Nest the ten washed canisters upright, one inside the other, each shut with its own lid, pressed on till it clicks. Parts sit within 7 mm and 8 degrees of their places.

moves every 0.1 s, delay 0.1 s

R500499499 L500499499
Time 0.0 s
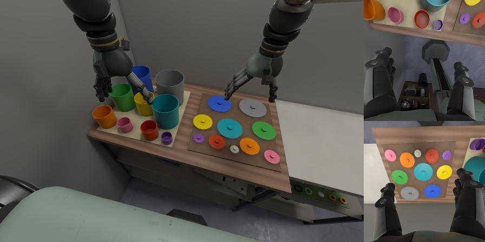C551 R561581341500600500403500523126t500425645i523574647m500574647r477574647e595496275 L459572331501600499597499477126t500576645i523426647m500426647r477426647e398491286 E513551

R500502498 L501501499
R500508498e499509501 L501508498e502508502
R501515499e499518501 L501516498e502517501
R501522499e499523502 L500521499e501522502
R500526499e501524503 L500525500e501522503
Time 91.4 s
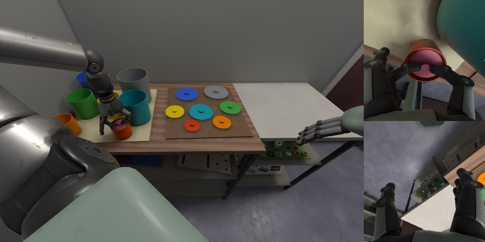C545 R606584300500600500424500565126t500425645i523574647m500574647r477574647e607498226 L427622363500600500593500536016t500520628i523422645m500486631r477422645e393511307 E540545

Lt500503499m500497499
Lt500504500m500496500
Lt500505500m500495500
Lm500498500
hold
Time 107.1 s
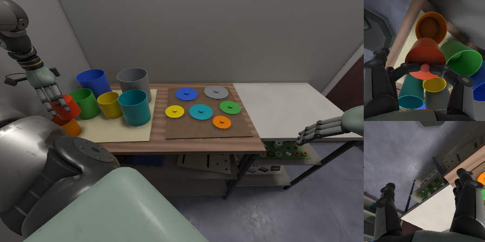C545 R606584301500600500424500565126t500425645i523574647m500574647r477574647e607498226 L372590368500600501447499584015t500518628i523422645m500486630r477423645e393504296 E540545

L483503500500482500500e502503509
L484502500500484500500e501504509
L485502500501486500500e499506508
L488502500501488501500
L491501499500490501500
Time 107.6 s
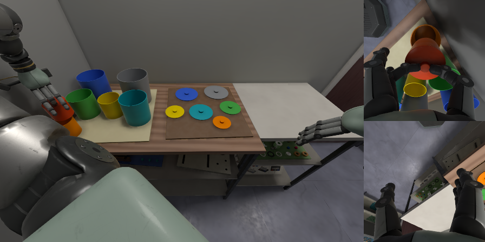C545 R606584300500600500424500565126t500425645i523574647m500574647r477574647e607498226 L363593369500600501423500563015t500518628i523422645m500486630r477423645e393507299 E540545

L494500499500493500500
L496500499500496500500
hold
hold
hold
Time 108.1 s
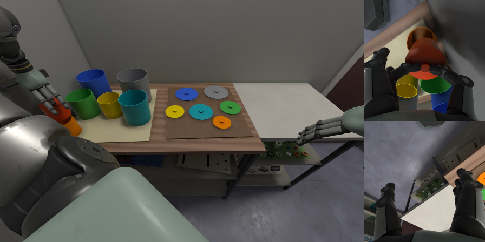C545 R606584300500600500424500565126t500425645i523574647m500574647r477574647e607498226 L360594370499600500416499554015t500518628i523422645m500486630r477423645e392509301 E540545

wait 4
L501498498
hold
hold
hold
L500499494500500499500
L500499490
L500499487499500499500
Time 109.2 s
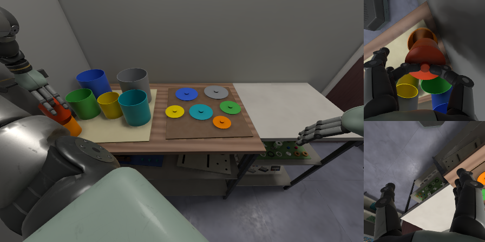C545 R606584300500600499424501565126t500425645i523574647m500574647r477574647e607498226 L360594368500600500416500554015t500518628i523422645m500486630r477423645e392509300 E540545

L500501486499500498500
L500504490
L500508495
L500515498
L500522500t500487493m500523483
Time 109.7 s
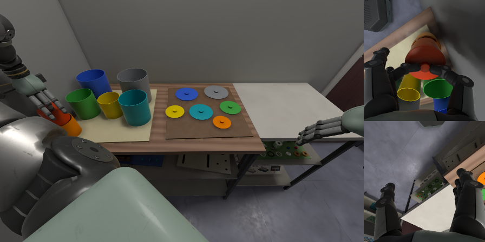C545 R606584301500600500424500565126t500425645i523574647m500574647r477574647e607498226 L360597364502600499416502554015t500518628i523422645m500486630r477423645e390509297 E540545

L501530500
L500536500
L500533500
L500526500t500490495m500518488
L501516499t500497499m500507497
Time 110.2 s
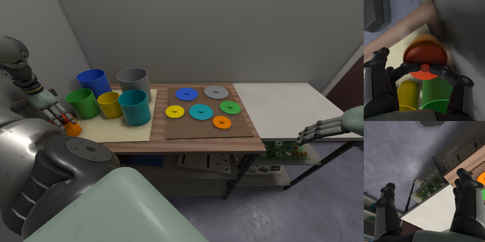C545 R606584300500600499424501565126t500425645i523574647m500574647r477574647e607498226 L359615365502600499416502554015t500519628i523422645m500486630r477423645e386517298 E540545

L501507498t500501500m500500501
Lm500499500
Lt500501499
Lm500499499
L500499499t500503499i500497499m500497499r500497499
Lt500504500m500495499
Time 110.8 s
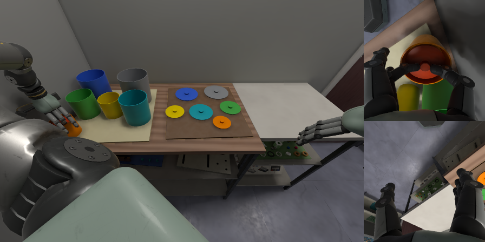C545 R606584301500600500424500565126t500425645i523574647m500574647r477574647e607498226 L359618365502600499416502554019t500521628i523422645m500484631r477423645e385520299 E540545

hold
Lt500504501
Lt500504501m500497501
Lt500504501
hold
Lt500504501
L499497499m500498501
L499492499t500506502i500494496m500495502r500493496
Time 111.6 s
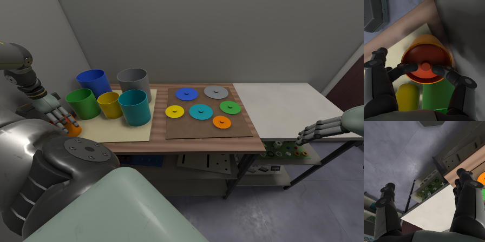C545 R606584301500600500424500565126t500425645i523574647m500574647r477574647e607498226 L359618365502600499416502554026t500524627i523419644m500480630r477420644e385520299 E540545

L500484499500500501500t500508502i500487492m500494501r500487492
L501477498t500503501i500486492m500496500r500486492
L501470497501500501500t500499500i500488492r500489493
L500468498i500490493r500491494
L500470498i500493494r500492494
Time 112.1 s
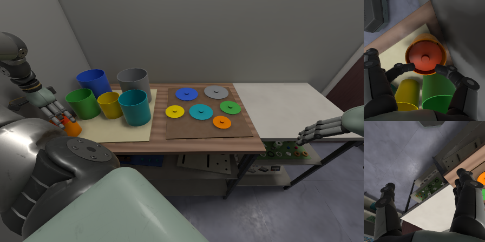C545 R606584300500600499424501565126t500425645i523574647m500574647r477574647e607498226 L360609365500600500416500554038t500530629i523405635m500474631r477406636e387515297 E540545

L500476499r500493495
L500483499
L500489499501500501500
hold
L500497498r500499499
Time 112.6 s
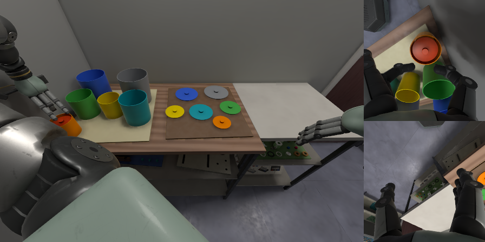C545 R606584301500600499424501565126t500425645i523574647m500574647r477574647e607498226 L360597365500600501416499554036t500527629i523398630m500474631r477398630e390509296 E540545

hold
hold
hold
Lr500498498 B504496495
B510488486
B517480476
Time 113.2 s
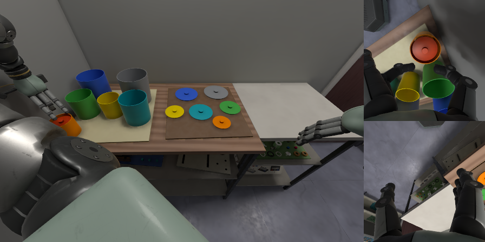C545 R606583301501600499424501565126t500425645i523574647m500574647r477574647e608498226 L360597365500600501416499554036t500527629i523398630m500474631r477399631e391509296 E540545

B524471466
B530464458
B534459452
B538455447
B540451443
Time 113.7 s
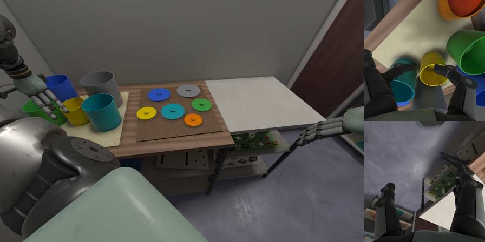C545 R607584300500600499424500565126t500425645i523574647m500574647r477574647e608498226 L360597365499600501416499554036t500527629i523398630m500474631r477399631e390508295 E540545

B540449441
L500499498500500500500 B540449440
L500498497 B540450441
B537454446
B534459451
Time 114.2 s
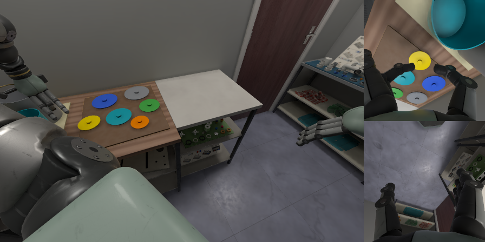C545 R606584300500600500424500565126t500425645i523574647m500574647r477574647e607498226 L359597365499600501416499554036t500527629i523398630m500474631r477399631e390509295 E540545

B529464457
B524471465
B518479474
B512487484
hold
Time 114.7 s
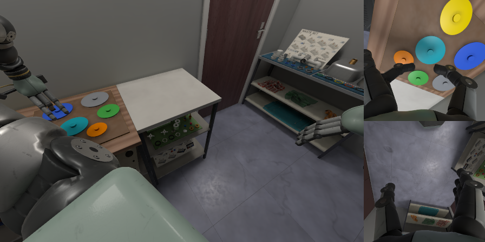C545 R605584300500600500424500565126t500425645i523574647m500574647r477574647e605498226 L359597365499600501416499554036t500527629i523398630m500474631r477399631e388509296 E540545

hold
hold
hold
hold
hold
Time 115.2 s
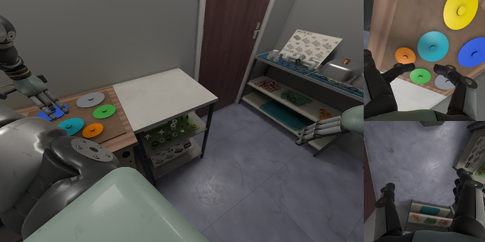C545 R606583301501600500424501565126t500425645i523574647m500574647r477574647e608498226 L359597365500600501416499554036t500527629i523398630m500474631r477399631e391509296 E540545

hold
hold
hold
hold
L504502499
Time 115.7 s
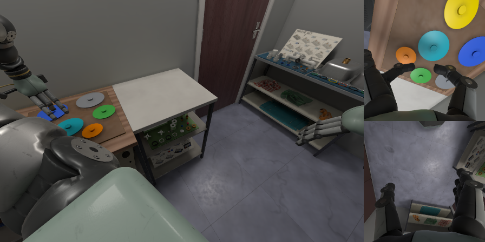C545 R606584301500600500424500565126t500425645i523574647m500574647r477574647e607498226 L359597365499600501416499554036t500527629i523398630m500474631r477399631e390509296 E540545

L508507499
L514514500
L519521501
L526529502
L531536503
